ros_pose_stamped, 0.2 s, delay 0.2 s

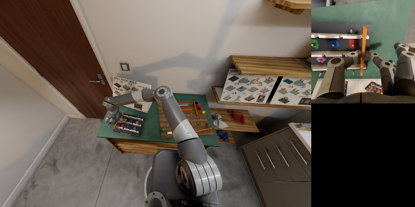R 434 553 935, 1 10 -100, 15 98 10, 1, tips 0 -14 175, 30 95 176, 0 10 177, -30 95 176. Base. Camera 14 164 1791, 60 6 -79, 9 -100 0
pose: {position: {x: 0.4337, y: 0.5533, z: 0.9350}, orientation: {x: 0.074, y: 0.996, z: 0.049, w: 0.002}}
gripper: {position: 0.0012}
thumb: {thumb_x: 0.0000, thumb_y: -0.0140, thumb_z: 0.1747}
index: {index_x: 0.0303, index_y: 0.0952, index_z: 0.1764}
middle: {middle_x: 0.0000, middle_y: 0.0105, middle_z: 0.1770}
ring: {ring_x: -0.0303, ring_y: 0.0946, ring_z: 0.1765}
base: {forward: 0.0000, left: 0.0000, turn_left: 0.000}

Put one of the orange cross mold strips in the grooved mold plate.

pose: {position: {x: 0.4330, y: 0.5524, z: 0.9317}, orientation: {x: 0.071, y: 0.994, z: 0.041, w: 0.068}}
gripper: {position: 0.0000}
thumb: {thumb_x: 0.0000, thumb_y: 0.0074, thumb_z: 0.1641}
index: {index_x: 0.0303, index_y: 0.0951, index_z: 0.1765}
middle: {middle_x: 0.0000, middle_y: -0.0210, middle_z: 0.1588}
ring: {ring_x: -0.0303, ring_y: 0.0949, ring_z: 0.1759}
base: {forward: 0.0001, left: 0.0000, turn_left: 0.000}
